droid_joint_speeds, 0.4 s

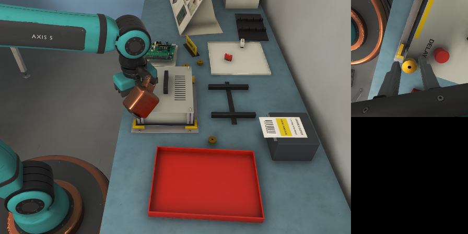R joints -26 -20 126 0 73 76, 403 166 75, 0 0 -100, 76 64 0, 32. Camera 582 -466 671, -8 70 -70, 99 11 0

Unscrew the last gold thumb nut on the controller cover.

[0.00, 0.00, 0.00, -0.01, 0.00, 2.02, 0.71]
